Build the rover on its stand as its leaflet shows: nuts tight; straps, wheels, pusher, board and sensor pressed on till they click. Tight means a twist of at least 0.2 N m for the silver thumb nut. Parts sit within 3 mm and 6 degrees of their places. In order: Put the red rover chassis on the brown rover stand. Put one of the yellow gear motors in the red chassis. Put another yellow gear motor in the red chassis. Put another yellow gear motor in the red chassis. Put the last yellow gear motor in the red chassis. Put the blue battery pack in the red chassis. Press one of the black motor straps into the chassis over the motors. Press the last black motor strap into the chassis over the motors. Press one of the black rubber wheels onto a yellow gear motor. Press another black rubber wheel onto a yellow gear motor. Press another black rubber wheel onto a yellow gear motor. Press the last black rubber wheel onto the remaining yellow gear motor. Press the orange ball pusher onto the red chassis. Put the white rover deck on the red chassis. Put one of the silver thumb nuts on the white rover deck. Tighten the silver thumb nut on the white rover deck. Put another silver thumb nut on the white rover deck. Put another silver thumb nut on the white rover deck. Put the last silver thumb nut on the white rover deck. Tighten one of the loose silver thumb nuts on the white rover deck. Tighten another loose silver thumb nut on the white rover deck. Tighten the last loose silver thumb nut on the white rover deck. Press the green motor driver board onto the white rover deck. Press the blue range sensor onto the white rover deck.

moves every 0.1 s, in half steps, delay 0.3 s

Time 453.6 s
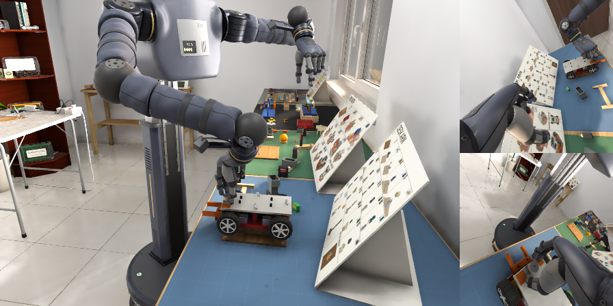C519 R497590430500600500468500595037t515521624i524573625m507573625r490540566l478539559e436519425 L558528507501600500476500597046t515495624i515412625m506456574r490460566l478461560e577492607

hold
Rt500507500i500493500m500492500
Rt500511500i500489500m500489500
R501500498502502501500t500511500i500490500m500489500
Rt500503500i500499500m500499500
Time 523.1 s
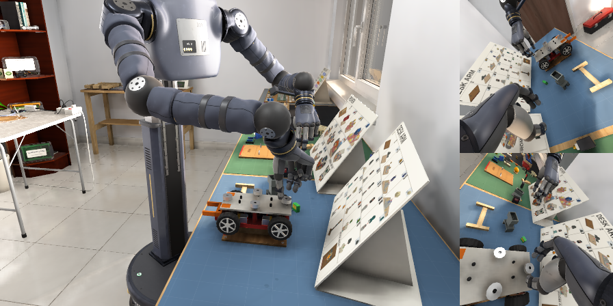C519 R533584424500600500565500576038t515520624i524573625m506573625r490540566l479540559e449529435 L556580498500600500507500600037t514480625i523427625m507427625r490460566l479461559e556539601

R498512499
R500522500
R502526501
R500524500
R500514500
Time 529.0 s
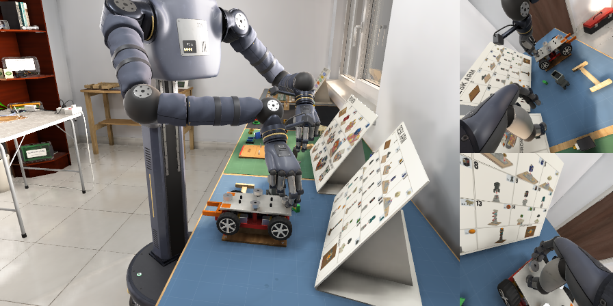C519 R533590425499600500534500406037t515521624i524573626m506573625r491541564l478539557e444534437 L556580498500600500507500600037t514480625i523427625m507427625r490460566l479461559e556539601

R501498494503416499500
R501496494503422499500
R501496494501428498500
R503496495501434498500
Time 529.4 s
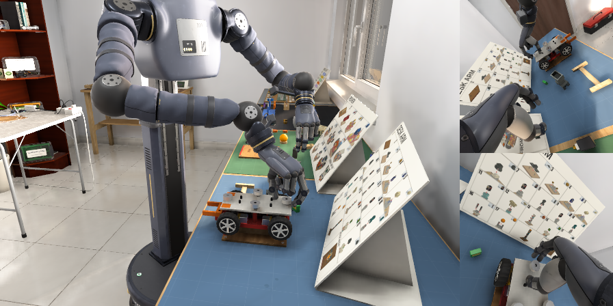C519 R532590425499600500589500455037t515521624i524573626m506573625r490541566l478539559e432526428 L556580498500600500507500600037t514480625i523427625m507427625r490460566l479461559e556539601

R503496495501438498500
R503498495500434500500
R502500497500430500500
R503498499501426498500
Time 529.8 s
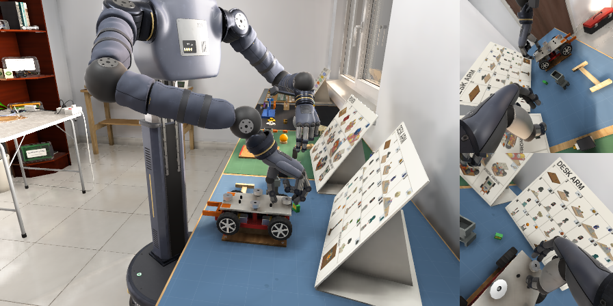C519 R532590424499600500599501514037t515521624i524573626m506573625r490541566l478539559e434518424 L556580498500600500507500600037t514480625i523427625m507427625r490460566l479461559e556539601

R503498499500416500500
R503498499500412500500
R503500502501434498500
R502502501500462500500
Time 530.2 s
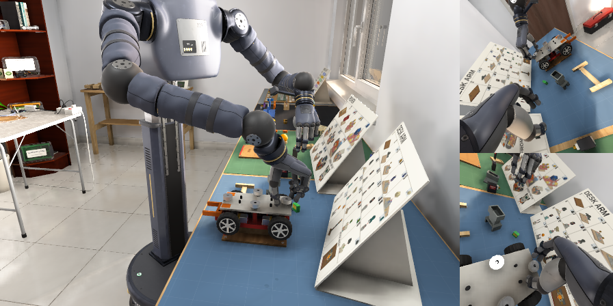C519 R533590424500600500582500557037t515521624i524573626m506573625r490541566l478539559e442520427 L556580498500600500507500600037t514480625i523427625m507427625r490460566l479461559e556539601

R498502499499484502500
hold
hold
hold
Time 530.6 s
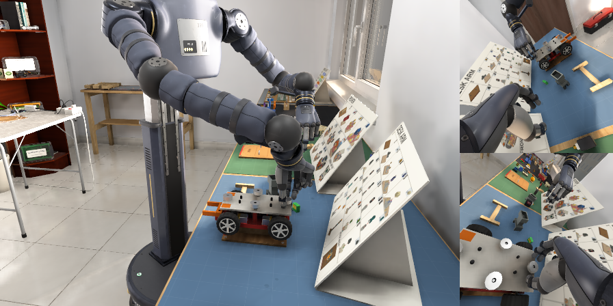C519 R533590424500600501546499589037t515521624i524573626m506573625r490541566l478539559e459518434 L556580498500600500507500600037t514480625i523427625m507427625r490460566l479461559e556539601

hold
R500500500
hold
hold
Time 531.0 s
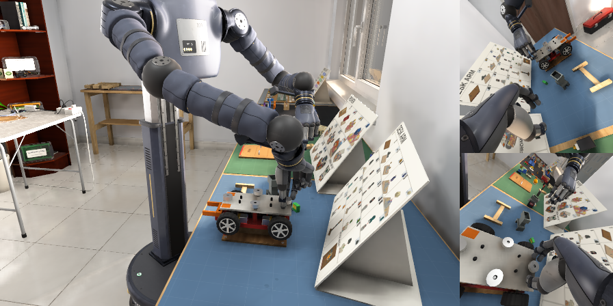C519 R533590424500600500544500590037t515521624i524573626m506573625r490541566l478539559e460518435 L556580498500600500507500600037t514480625i523427625m507427625r490460566l479461559e556539601

hold
Rt500504500i500495500m500496500
Rt500511500i500489500m500488500
Rt500508498i499496499m500497499
R500500500500502500500t500502500i500497500m500498500
R500500500500508500500t500501500i500496500m500496500
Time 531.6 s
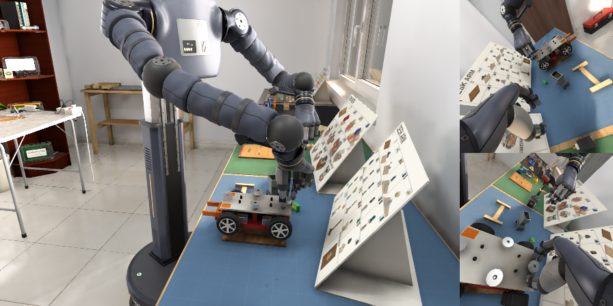C519 R533590424500600500544500590035t515522624i524572626m506572625r490541566l478539559e460518435 L556580498500600500507500600037t514480625i523427625m507427625r490460566l479461559e556539601

R500500500500514500500t501510498i499493499m500493499r500500499l501500499
R498500499498530499500t502523492i498488496m500488495r500500497l501500497
R497500501498550499500t503525491i498488495m500490495e429506466
R497500501500570500500t503522492i498487496r500500497
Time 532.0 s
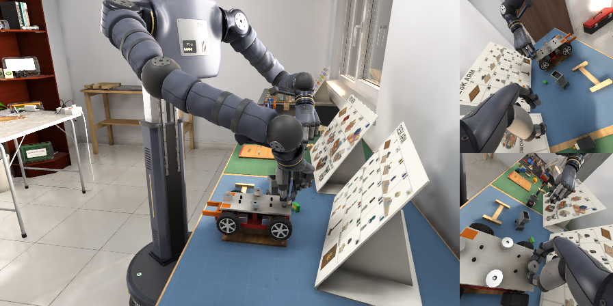C519 R533590424500600500547500588022t515528624i524565626m506566625r490541566l478539559e459518434 L556580498500600500507500600037t514480625i523427625m507427625r490460566l479461559e556539601

R497500501500582500500t503524492i498487496m499489496r500500497l501501498
R497500501501580498500t503522492m499490496l501501498
R499500502501570498500t503521493i498488496r500500497l500501498
R499500502500564500500t503518494i498489497m500491497r500500497l500500498
